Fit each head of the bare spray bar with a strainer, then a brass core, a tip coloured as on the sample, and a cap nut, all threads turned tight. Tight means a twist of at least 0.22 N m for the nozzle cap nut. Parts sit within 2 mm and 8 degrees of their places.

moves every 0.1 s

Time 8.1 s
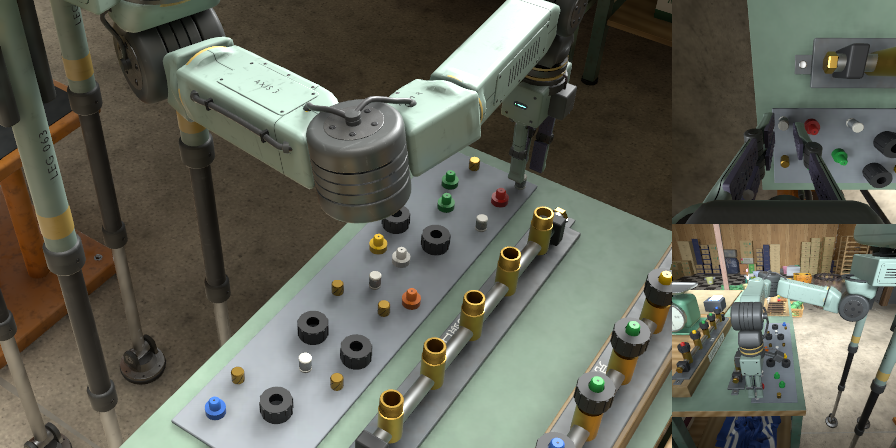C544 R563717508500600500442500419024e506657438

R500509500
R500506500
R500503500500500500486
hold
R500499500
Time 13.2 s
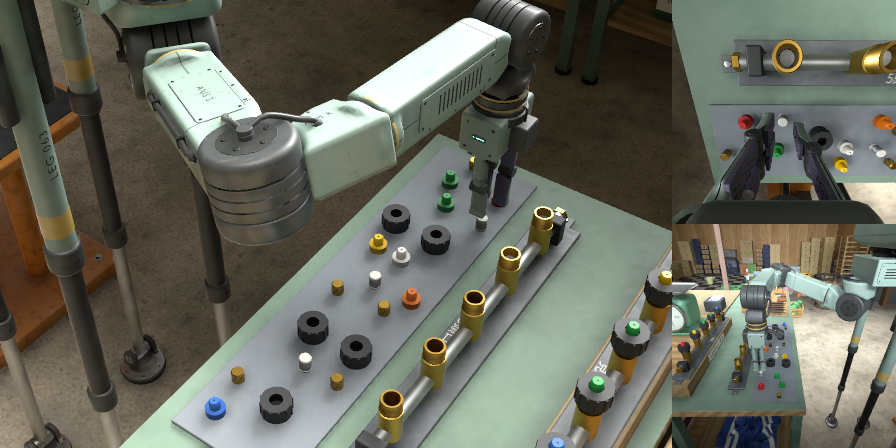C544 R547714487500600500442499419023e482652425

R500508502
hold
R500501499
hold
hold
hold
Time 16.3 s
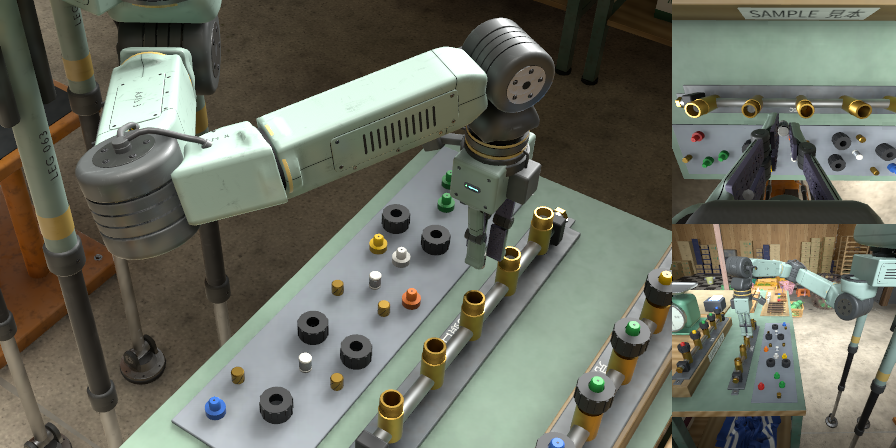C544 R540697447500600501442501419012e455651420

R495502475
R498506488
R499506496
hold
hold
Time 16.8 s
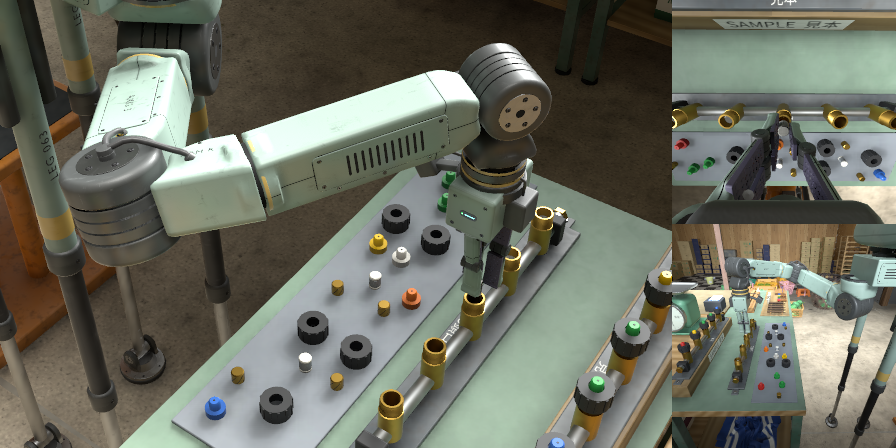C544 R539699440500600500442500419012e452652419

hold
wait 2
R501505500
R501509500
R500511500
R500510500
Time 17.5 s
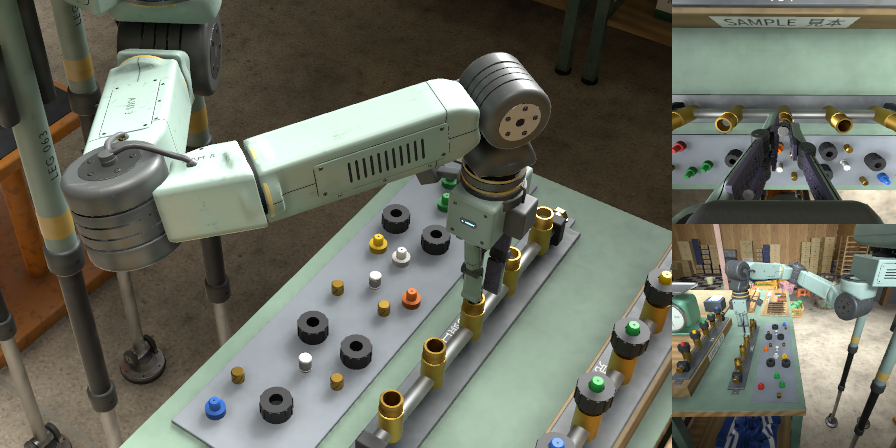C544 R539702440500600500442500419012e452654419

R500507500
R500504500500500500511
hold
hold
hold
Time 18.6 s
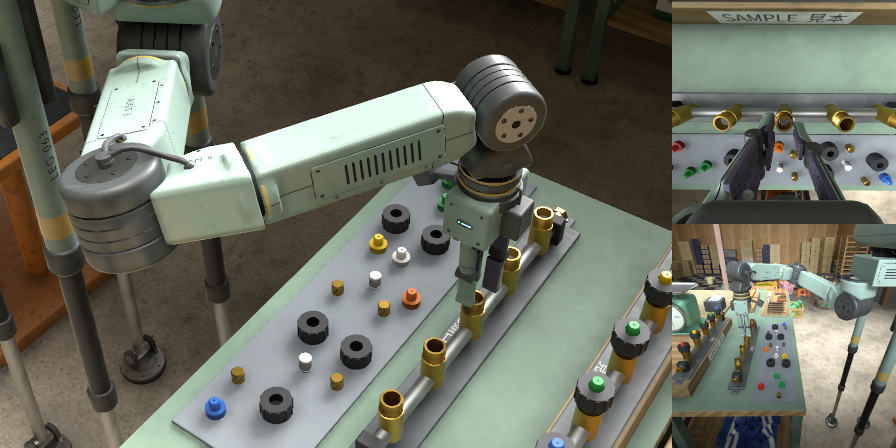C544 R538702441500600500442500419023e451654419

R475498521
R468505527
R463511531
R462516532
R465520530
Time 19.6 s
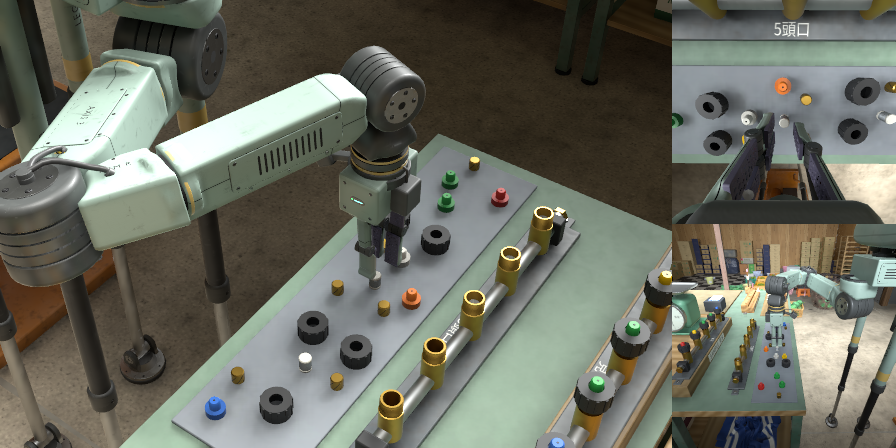C544 R512714462500600500442500419024e432660420

hold
hold
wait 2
R500505499
R500509499
R500510500
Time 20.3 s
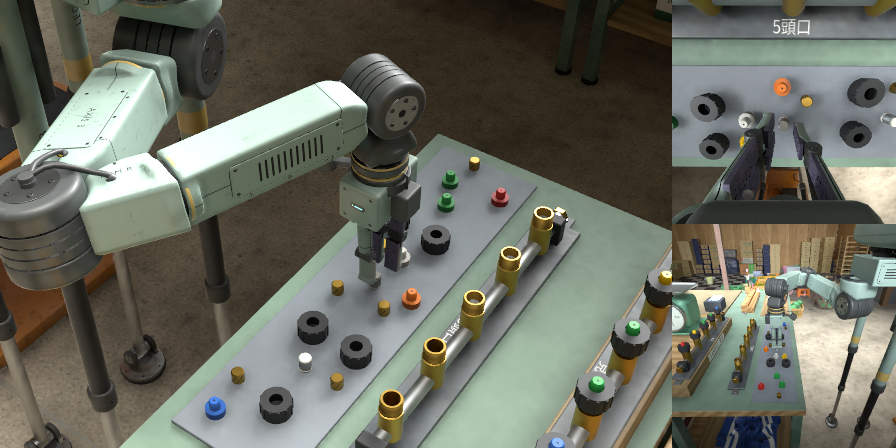C544 R512717462500600500442500419024e432661420

R500509500
R500506500
R500503500500500500486
hold
hold
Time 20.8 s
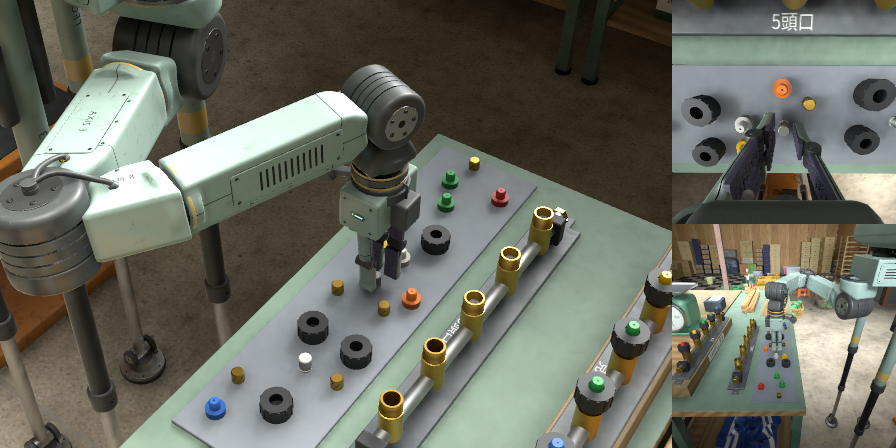C544 R512720462500600500442500419020e432662420

hold
hold
R500500499500500500495
R500498499
R500493499
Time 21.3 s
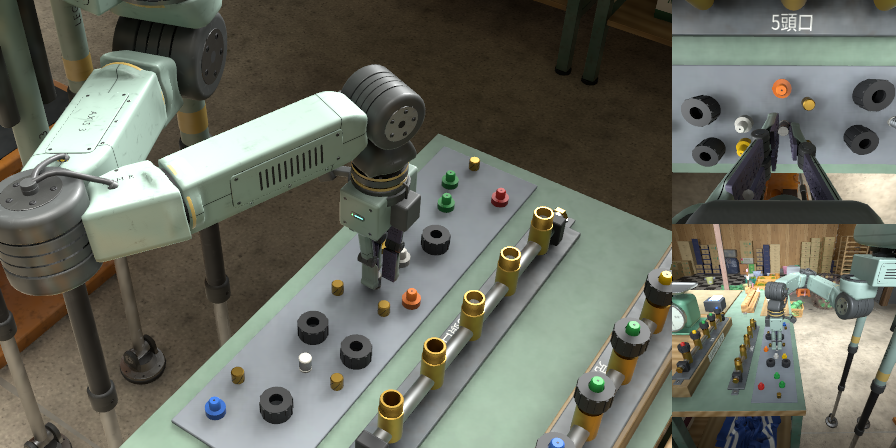C544 R512719462500600500442500419012e432662420

R501486497
R504481489
R508477479
R511477468
R514478461
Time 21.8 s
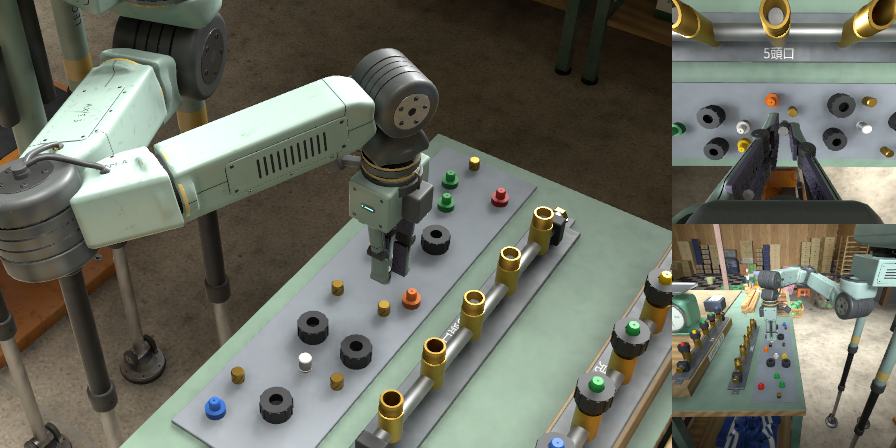C544 R515709453500600501442501419012e431658420

R515478458
R516480458
R516482456
R515484457e509481502
R512491465e506476504
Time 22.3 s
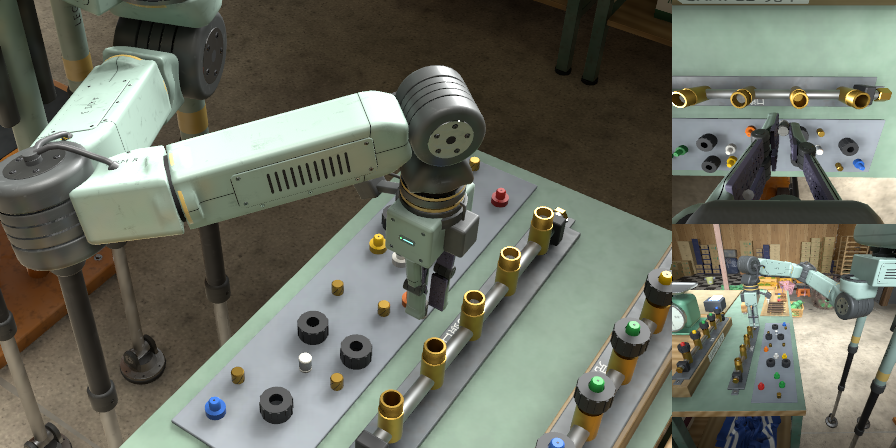C544 R524698430500600501442501419012e435653421

R509498475e505486502
R506503486
R502505495
R500504500
hold
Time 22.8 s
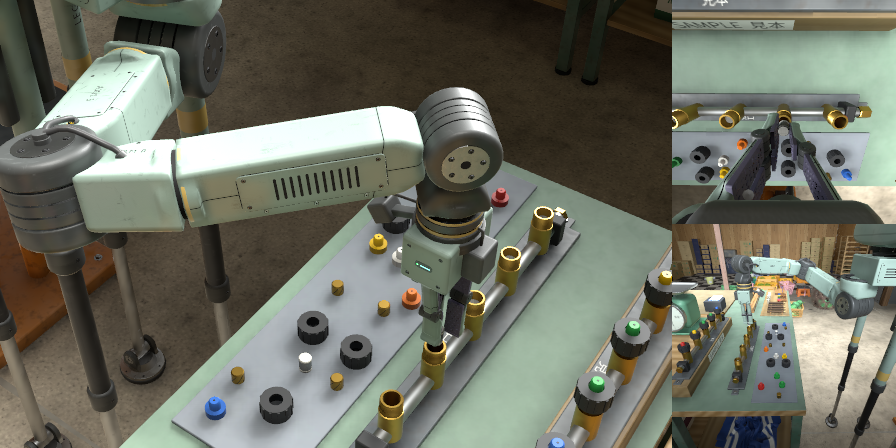C544 R526699422500600500442500419012e437650421

hold
hold
hold
R500504501
R500509501
R500511500
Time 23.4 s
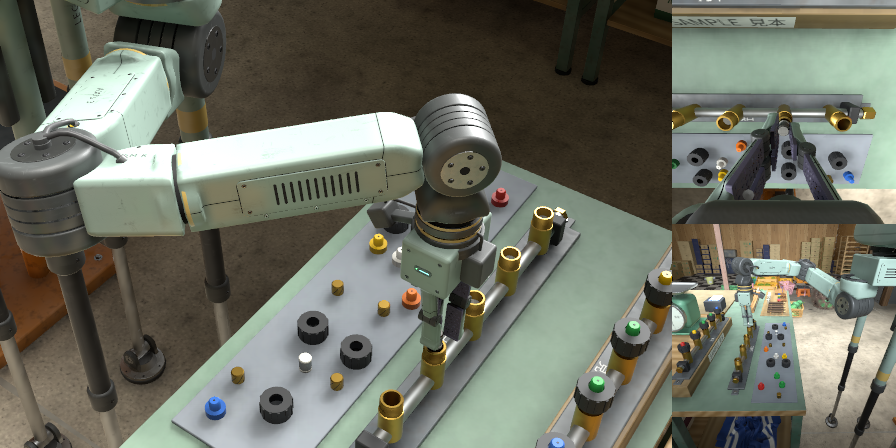C544 R526701423500600500442500419012e437651421

R500511500
R500507500
R500503500500500500511
R500501500
R500501500
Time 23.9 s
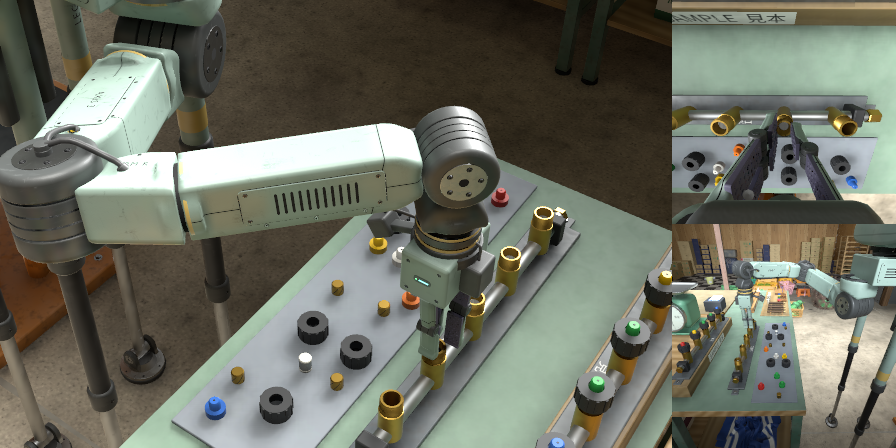C544 R527704423500600500442500419020e437652420

hold
R500499500
R499494500
R495490501
R485491503500503500500
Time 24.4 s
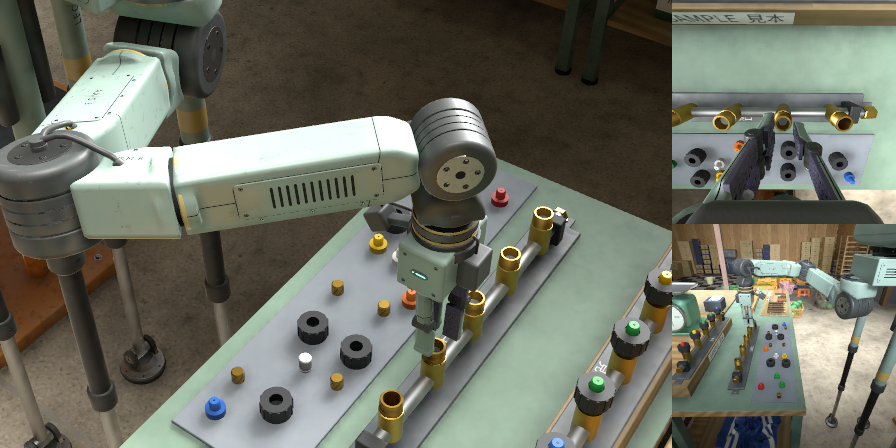C544 R525701423500600500441500419024e436651421

R474496506500507500500
R466502507500512500500
R461506508500515500500
R460509509500516500500
R461511509500516500500
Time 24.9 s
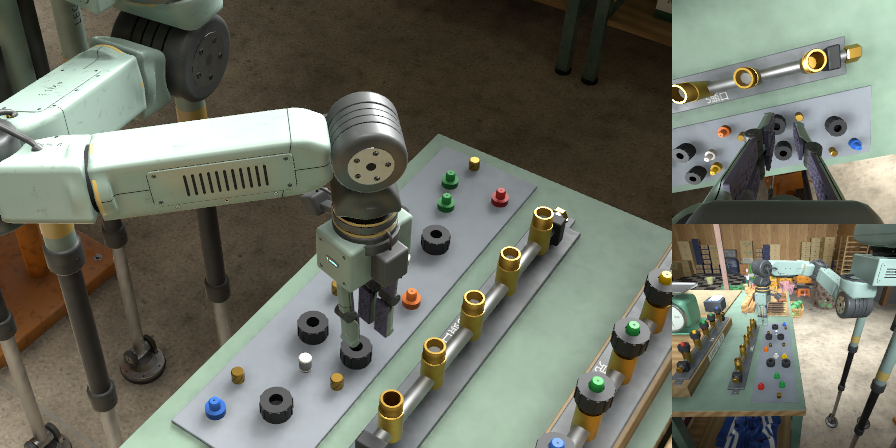C544 R505704427501600499423500436023e417651426

R463515508501516501500
R465519507501516501500
R475520505500515500500
R486518504500515500500
R495512502501512501500
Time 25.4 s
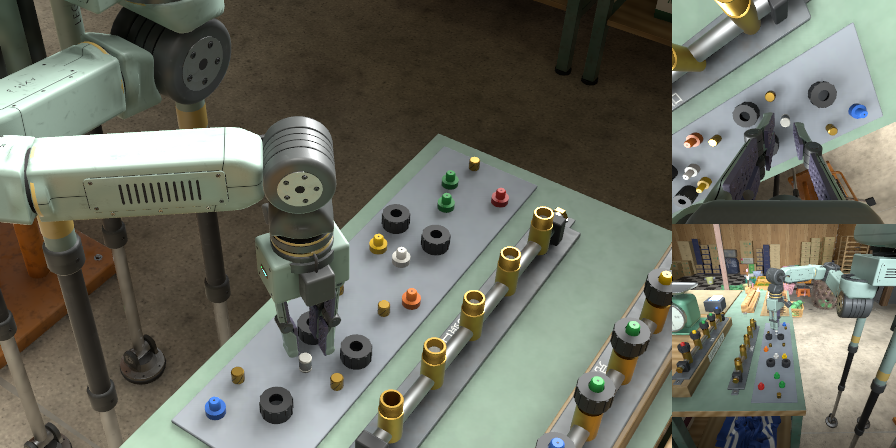C544 R491713430500600500408500461023e401655434

R499508500501509501500
R500503500500505500500
R500501500
hold
hold
hold
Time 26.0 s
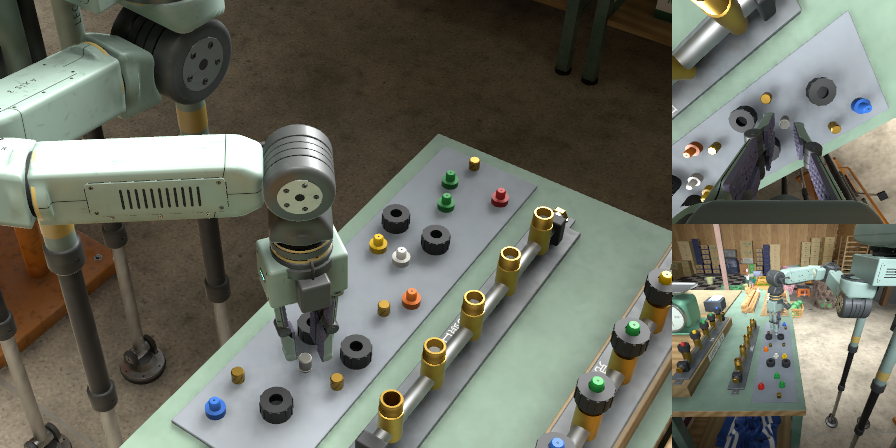C544 R491715430500600500406500467023e401656434

R499504500
R499509500
R499511500
R500509500
R500505499
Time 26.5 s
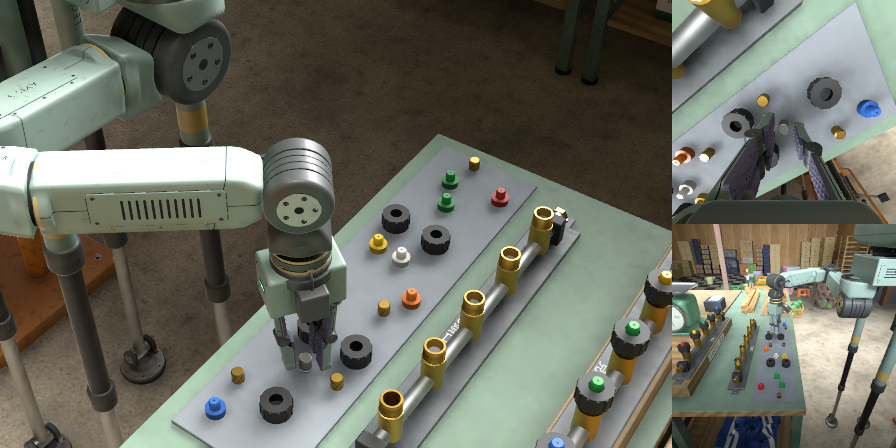C544 R491719430500600500406500467023e401658434

R500503500500500500486
R500501500
hold
hold
R500499500500500500495
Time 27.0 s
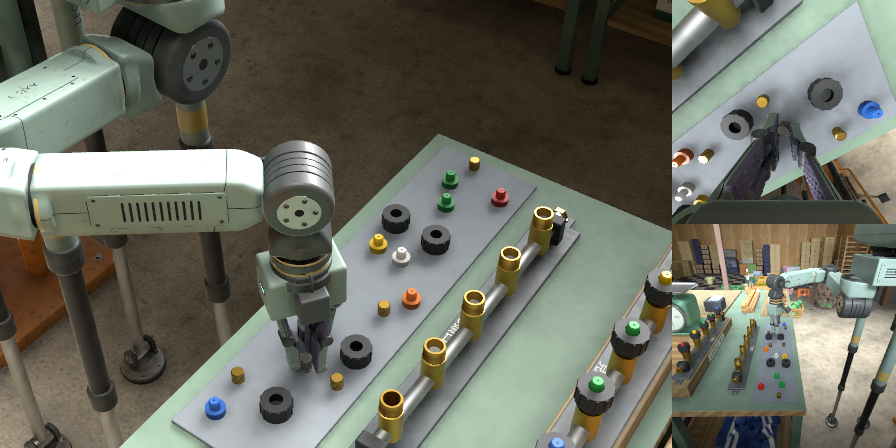C544 R491720430500600500406500467013e401658434

hold
R500499500
R501493499
R503485497
R509478491
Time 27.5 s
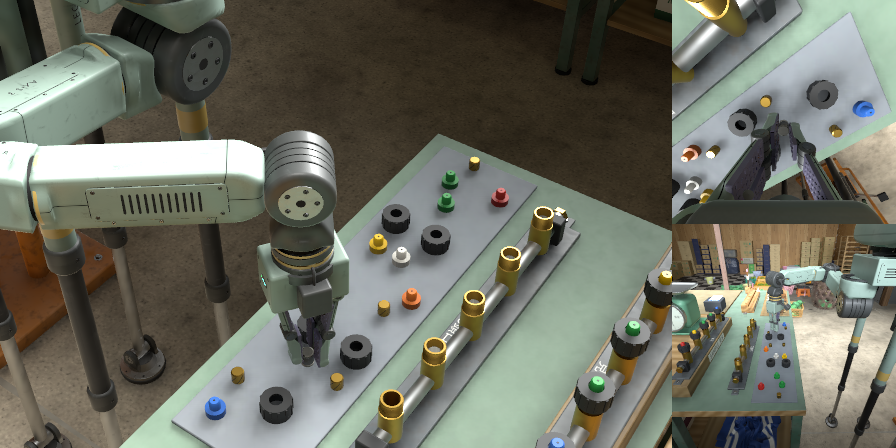C544 R492715429500600500406500467012e401656433

R516474483
R524473474
R529473468
R532474465
R531478466
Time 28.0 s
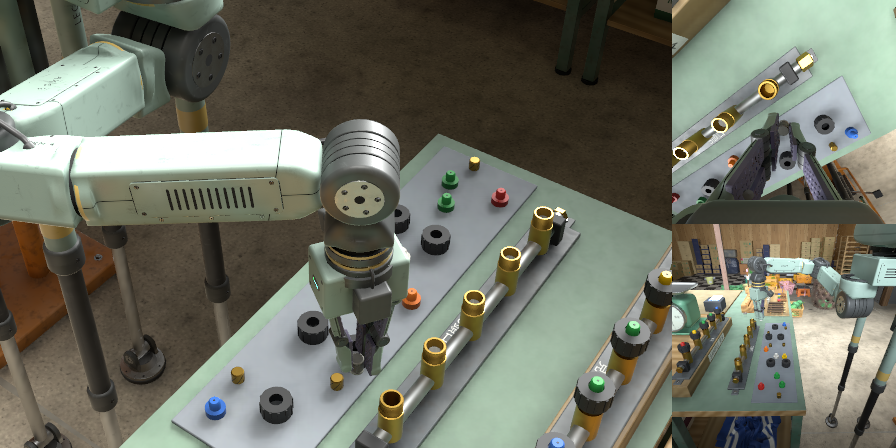C544 R505701415500600501406500467012e416649427

R526486472
R520494478
R510501488
R503505496
hold
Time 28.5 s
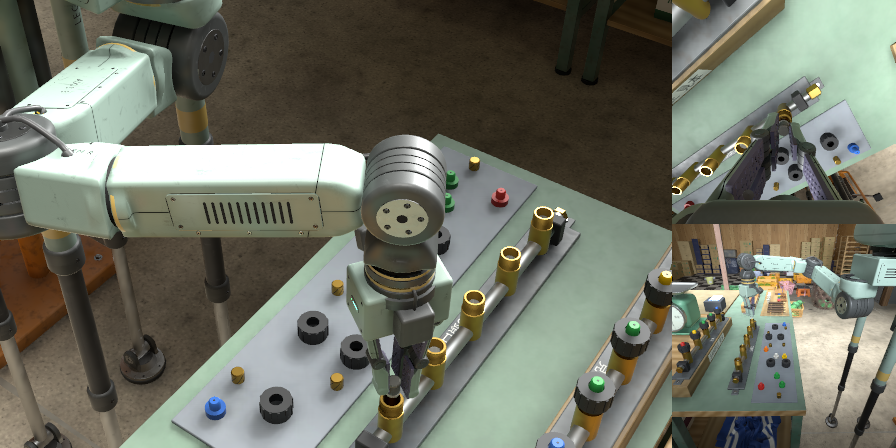C544 R514699405500600500406500467012e426648424

R500502500
hold
hold
hold
R499504500
R499509500
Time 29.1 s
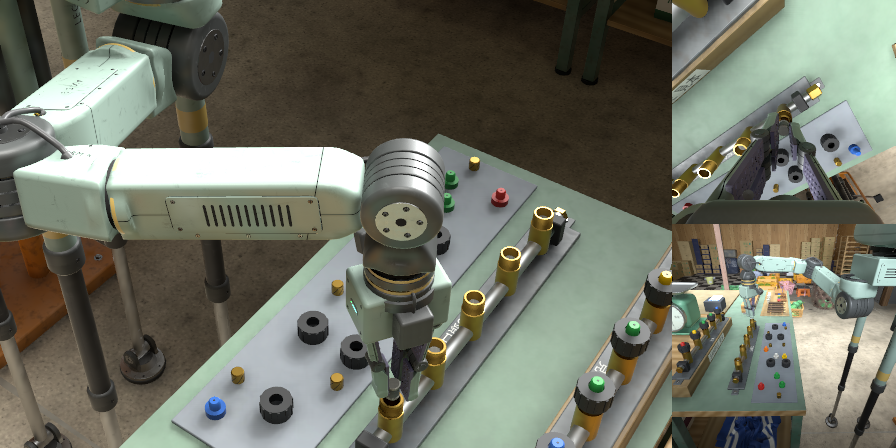C544 R514700405500600500406500467012e426649424

R500512500
R500511500
R500507500
R500503500500500500511
R500501500
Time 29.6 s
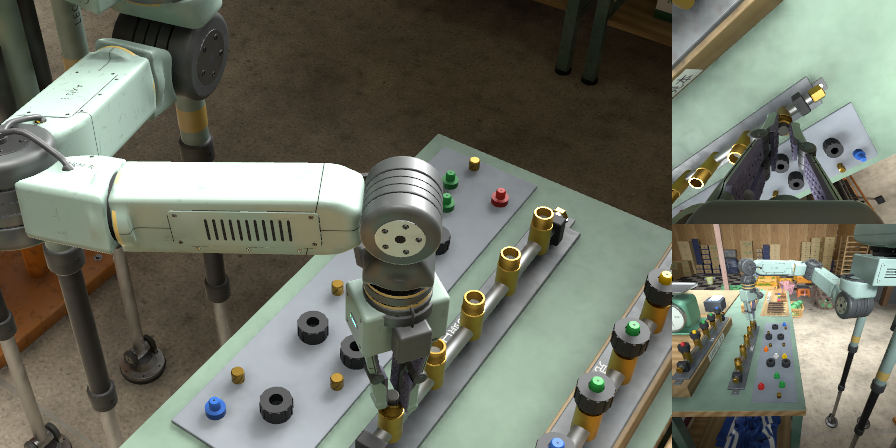C544 R514704405500600500406500467016e426651423

hold
hold
R500499500
R498494502
R493489504
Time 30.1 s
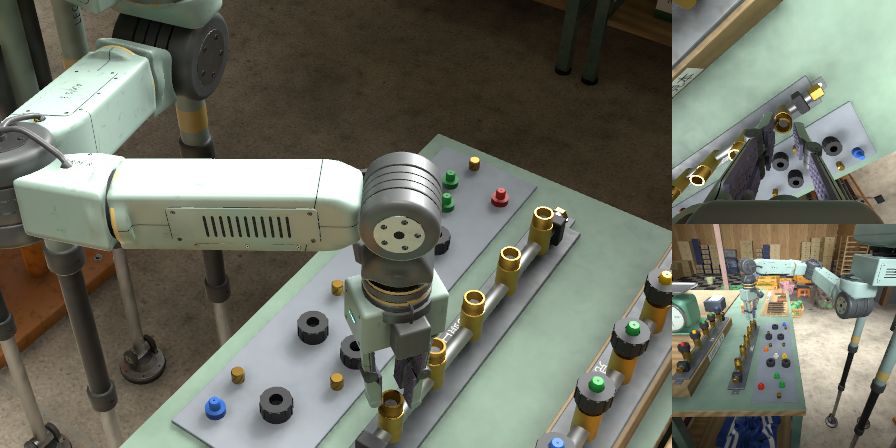C544 R514703406500600500406500467023e425651423

R482490509
R471496514
R461502519
R456507522
R455509523
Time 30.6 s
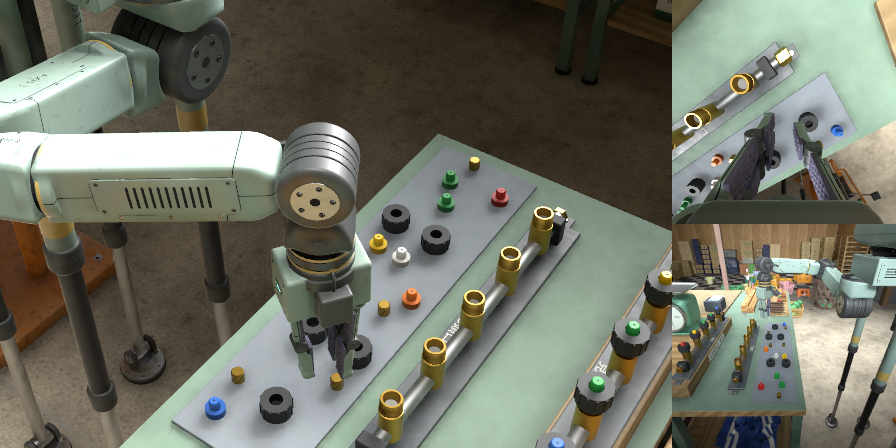C544 R494702415500600500406500467023e408651431

R455511523e455506528
R455514523
R459516521
R470519515
R482520509
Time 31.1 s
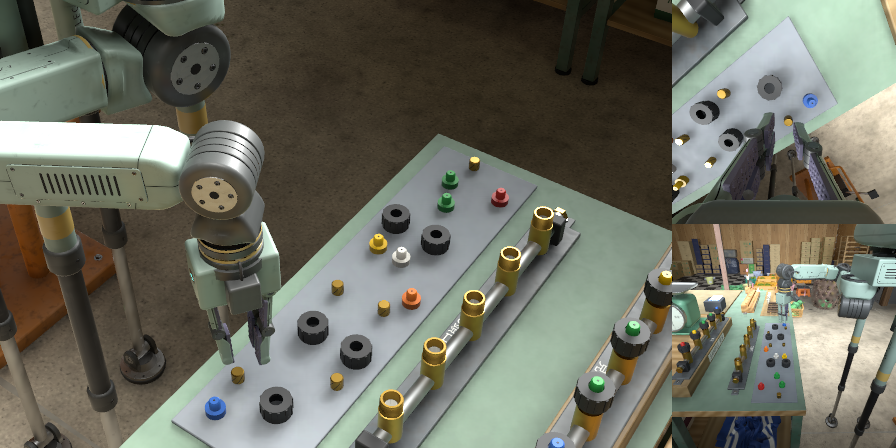C544 R475710425501600500405500467023e386656446

R491516505
R497509501
R500504500
hold
hold
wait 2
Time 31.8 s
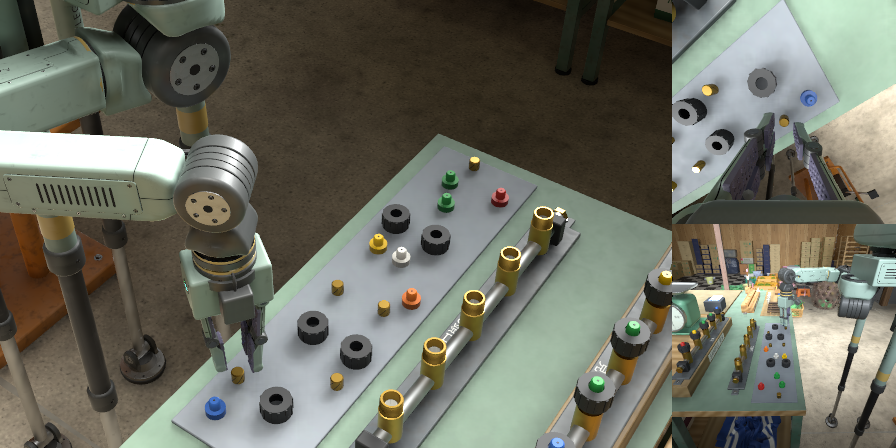C544 R472715426500600500406500467023e384659447

R500506499
R500511499
R500512500
R500510501
R500506500
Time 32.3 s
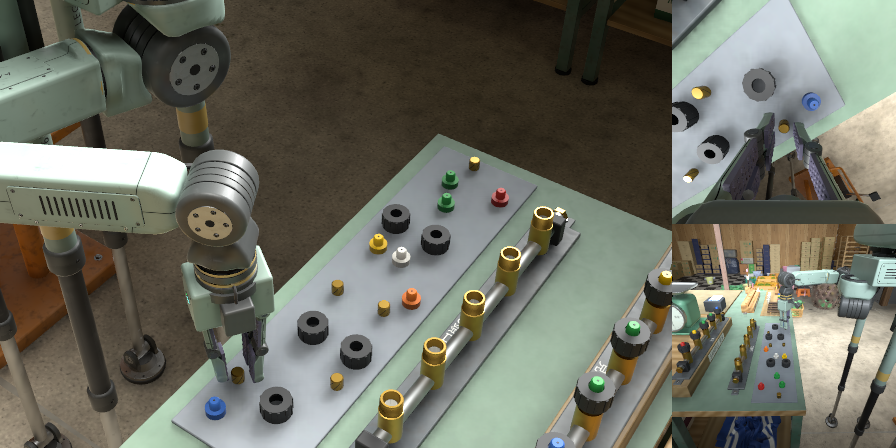C544 R472719426500600500406500467023e384661447

R500503500500500500486
hold
hold
hold
hold
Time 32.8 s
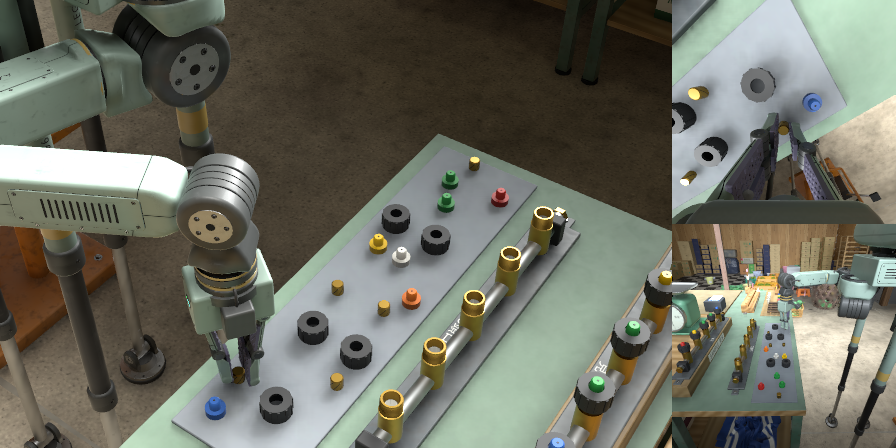C544 R472720426500600500406500467013e384662447

R500499500500500500495
R500498500500500500495
R501493499
R503486498
R512480494
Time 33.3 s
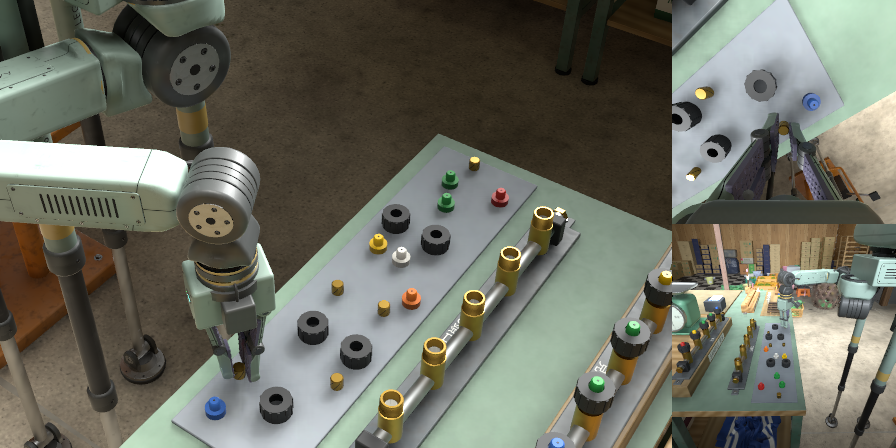C544 R473717426500600500406500467012e385660447

R524476488
R535477483
R541479480
R543480478
R544480477
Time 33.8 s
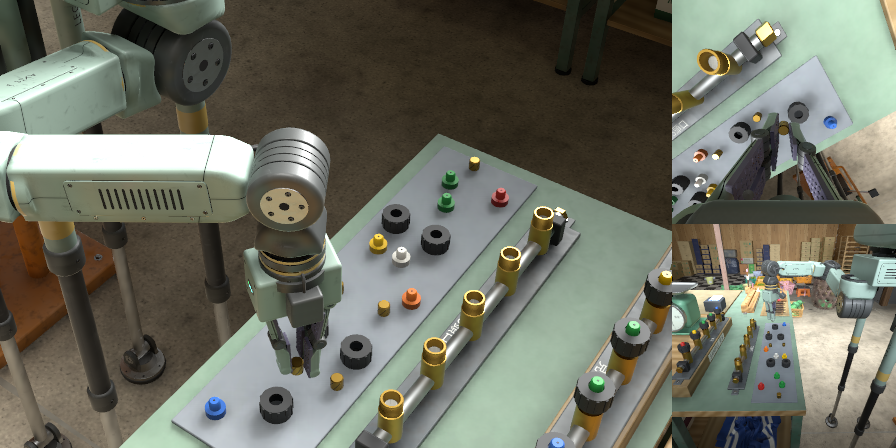C544 R492705416499600501406500467012e404652433

R545481477
R543484478
R537491481
R526499487
R514504493
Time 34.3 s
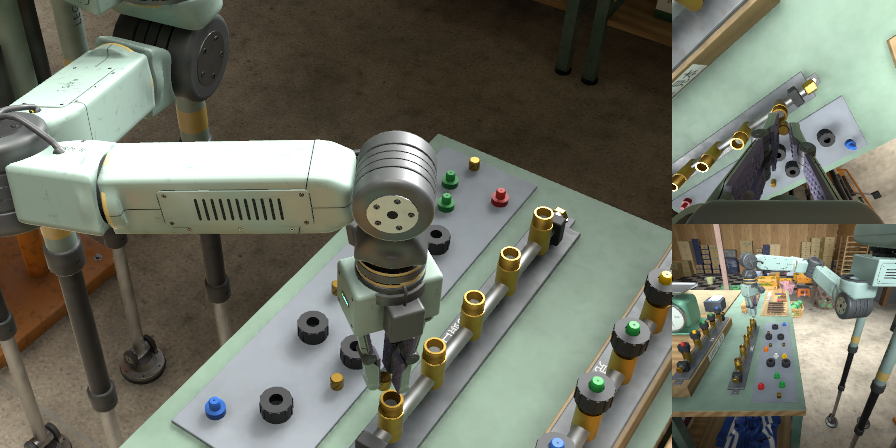C544 R513698406499600501406500467012e425648424

R504505497
R500504499
hold
hold
hold
hold
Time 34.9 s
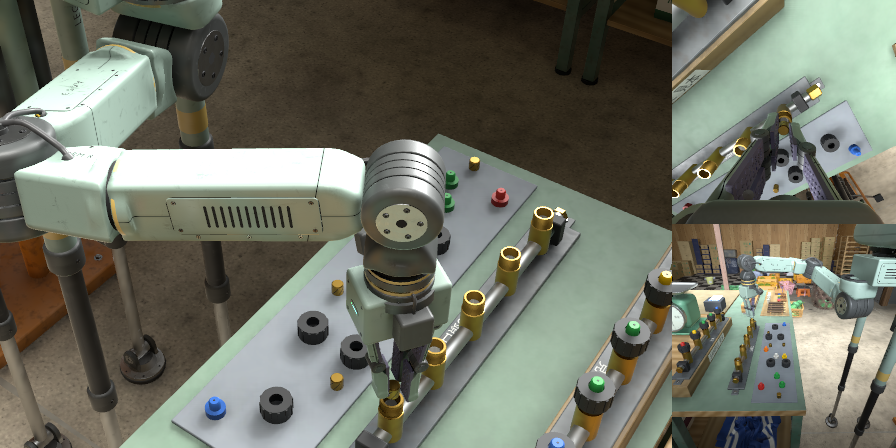C544 R514700405500600500406500467012e426649424

R500504500
R500508500
R500509500
R500509500
R500506500
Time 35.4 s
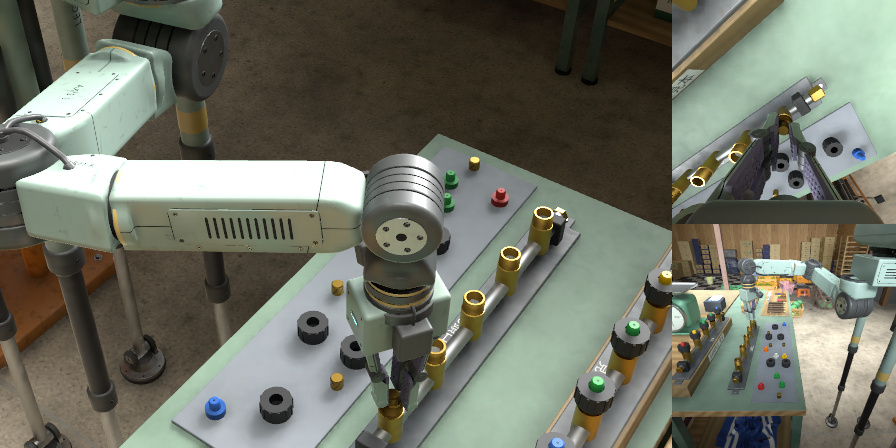C544 R514704405500600500406500467012e426651423

R500503500500500500511
hold
hold
hold
hold
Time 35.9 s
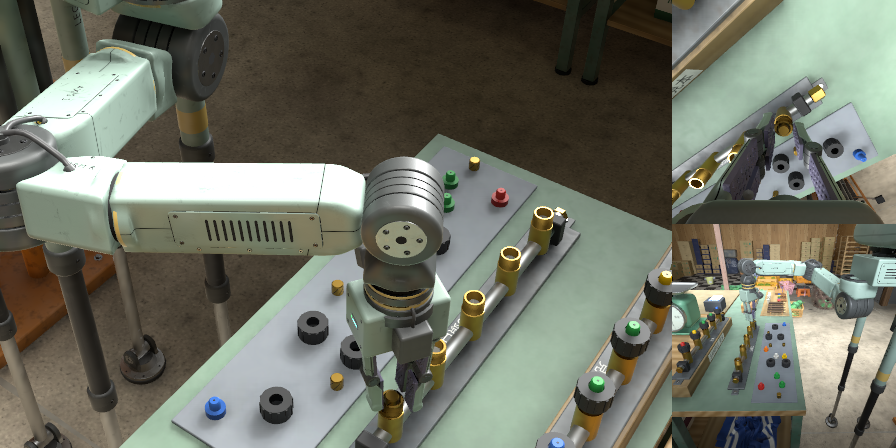C544 R514704405500600500405500467024e426651423

R499496501
R498491502
R493490509500504500500
R488493517500508500500
R483495523500513500500
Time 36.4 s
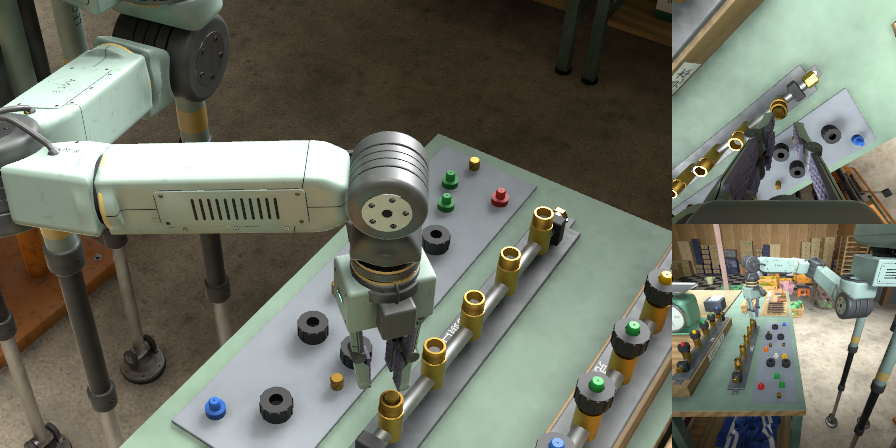C544 R510700411500600500403500476024e422649425

R481497526500516500500
R481504526500517500500
R482512524501519500500
R486521518501519500500
R491528512501518500500
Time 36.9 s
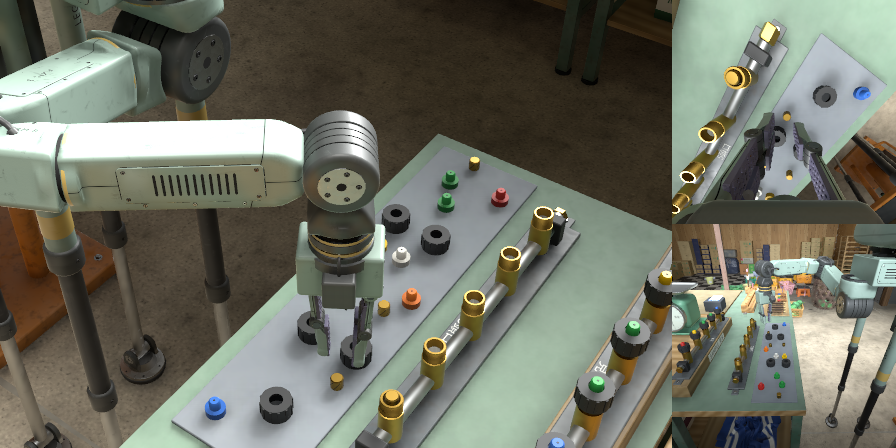C544 R501707423500600500400500510024e411648430

R496526506501518500500e497503501
R498520502500517500500
R499512500500514500500
R500507501500510500500
R500503500500505500500
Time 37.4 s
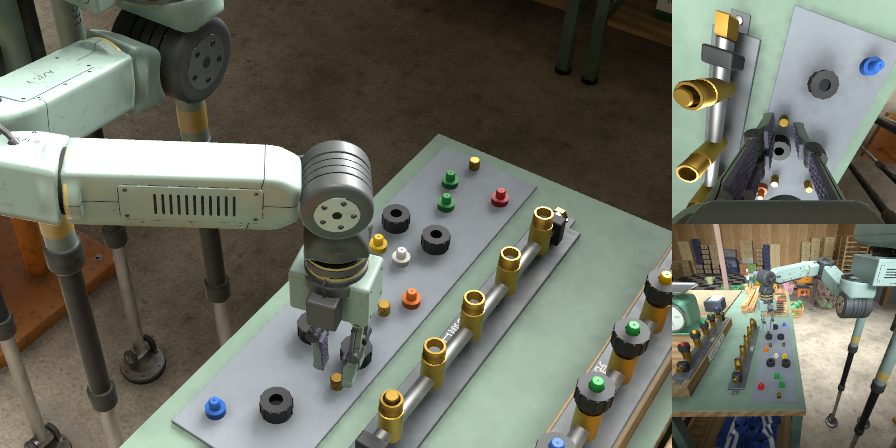C544 R500715424500600500406500534024e410649430

hold
hold
hold
hold
R500505500
R500510500
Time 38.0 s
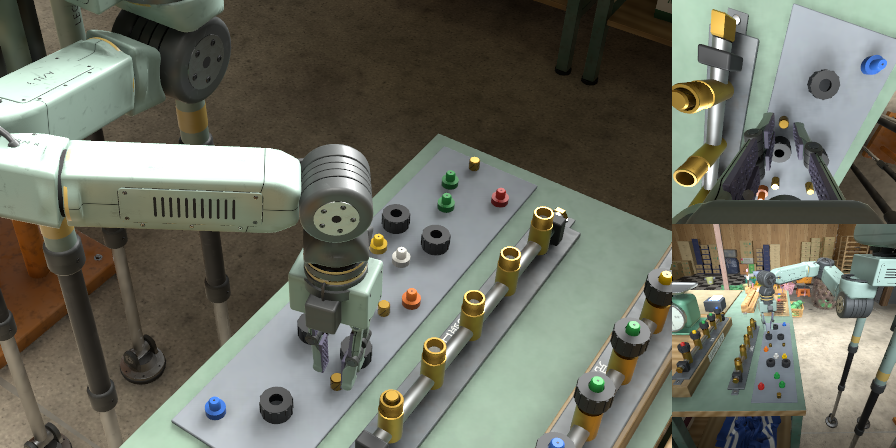C544 R500716424500600500406500535024e410649430

R500511500
R500510500
R500507500
R500503500500500500485
hold
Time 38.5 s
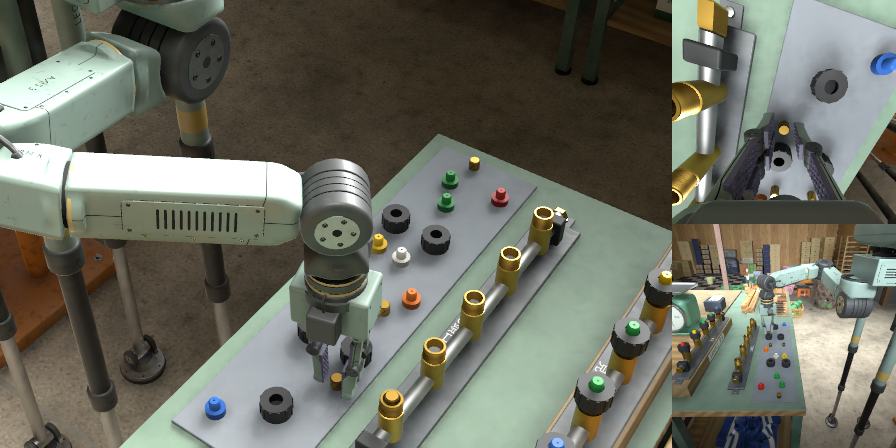C544 R500720424500600500406500535022e410651429

hold
hold
hold
hold
R500498500500500500495
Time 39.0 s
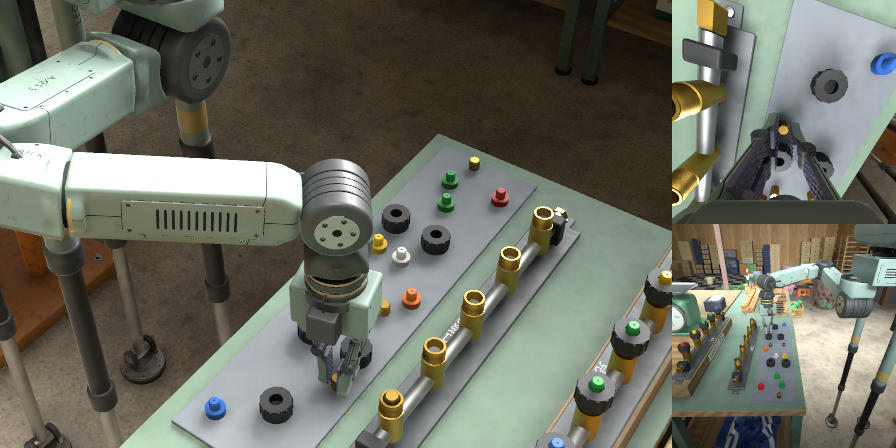C544 R500720424500600500406500535012e410651429

R500493500500500500504
R501486499
R506478499
R514472500
R525469499
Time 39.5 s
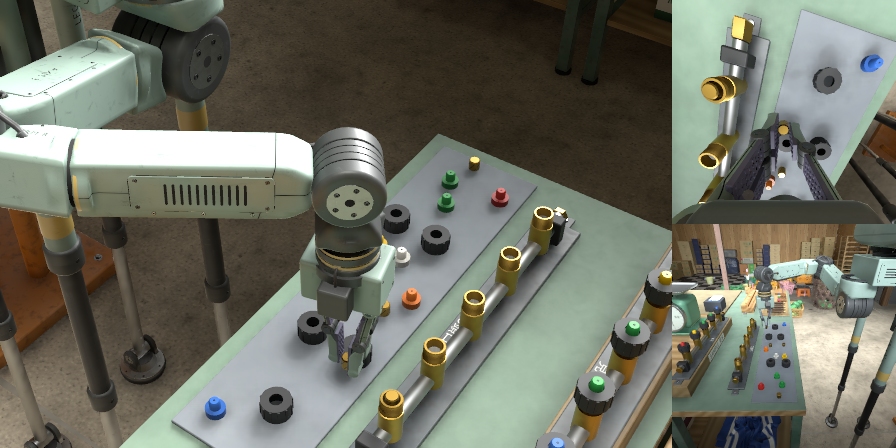C544 R504709423500600500406500535012e413647429

R533471499
R539474498
R541479498
R534488499
R525497500
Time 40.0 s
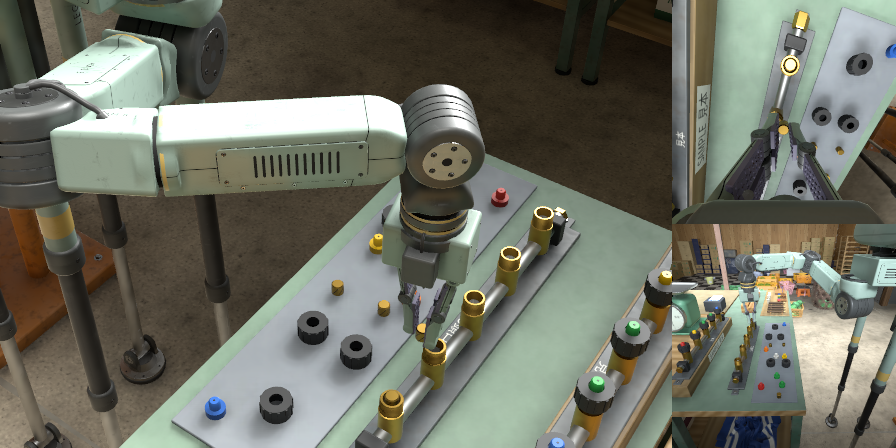C544 R524698423500600500406500535012e433641425

R514502499
R504505499
hold
hold
hold
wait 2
